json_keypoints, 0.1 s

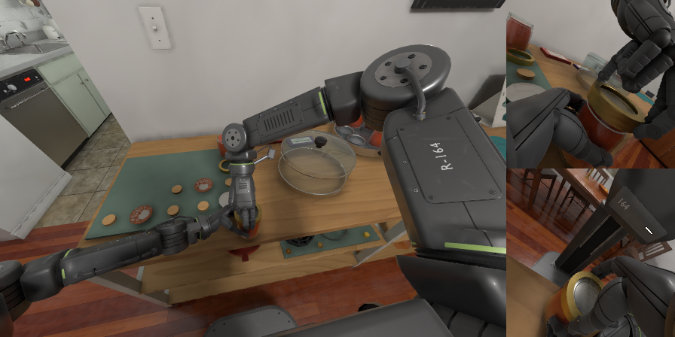R 373 -49 864, 0 -1 -100, -99 14 0, 68, tips 12 1 105, 20 81 106, 5 81 105, -9 36 47, -18 35 43. L 374 -47 809, -36 -88 -30, -93 38 0, 64, tips 12 0 105, 17 -75 106, 3 -77 106, -11 -76 102, -23 -75 91. Base. Head -11 45. Camera 134 -14 1276, 69 -14 -71, -19 -98 0
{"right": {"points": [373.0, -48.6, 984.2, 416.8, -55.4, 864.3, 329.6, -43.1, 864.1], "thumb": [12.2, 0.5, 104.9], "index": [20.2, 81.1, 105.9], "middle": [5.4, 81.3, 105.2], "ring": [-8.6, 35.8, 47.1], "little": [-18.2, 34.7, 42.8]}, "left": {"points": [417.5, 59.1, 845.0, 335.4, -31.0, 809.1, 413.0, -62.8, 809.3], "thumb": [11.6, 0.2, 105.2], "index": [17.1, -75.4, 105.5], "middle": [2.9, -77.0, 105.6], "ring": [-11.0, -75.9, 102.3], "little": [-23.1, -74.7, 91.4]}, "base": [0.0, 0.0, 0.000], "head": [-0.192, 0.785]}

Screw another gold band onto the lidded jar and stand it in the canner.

{"right": {"points": [371.8, -50.1, 982.9, 398.8, -74.6, 862.9, 345.1, -25.2, 862.9], "thumb": [13.3, 35.6, 101.0], "index": [17.5, 63.1, 106.9], "middle": [5.9, 61.2, 103.3], "ring": [-8.7, 36.0, 47.0], "little": [-17.8, 34.3, 43.6]}, "left": {"points": [394.0, 66.3, 844.5, 338.7, -39.8, 808.7, 406.6, -52.7, 808.7], "thumb": [14.0, -31.0, 103.5], "index": [16.9, -56.0, 104.5], "middle": [3.5, -67.8, 104.2], "ring": [-10.4, -71.1, 102.4], "little": [-23.2, -75.5, 91.5]}}
